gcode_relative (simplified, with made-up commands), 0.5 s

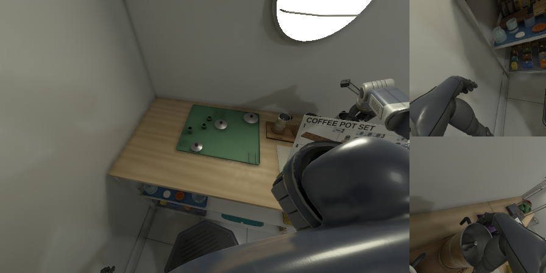R 256 -840 951, 0 0 -100, -1 -100 0, 87, tips -3 -8 121, 28 93 125, 8 95 126, -10 43 56, -22 42 51. L 140 363 601, 0 0 -100, -100 -10 0, 96, tips 15 12 123, 21 -106 124, 4 -106 125, -13 -107 122, -28 -104 102. Base. Camera 98 -31 1457, 55 -25 -80, -41 -91 0

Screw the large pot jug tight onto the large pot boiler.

T1 G91 G1 X-0.3 Y-0.1 Z0.0 A0.0 B0.0 C0.0 S96.0
T1 M100 (thumb) 24.2 -6.7 0.7
T1 M100 (index) -2.9 10.2 -1.5
T1 M100 (middle) -1.5 7.7 -0.8
T1 M100 (ring) 0.2 -2.0 7.4
T1 M100 (little) 0.3 -2.0 6.2
T2 G91 G1 X-0.3 Y0.1 Z0.0
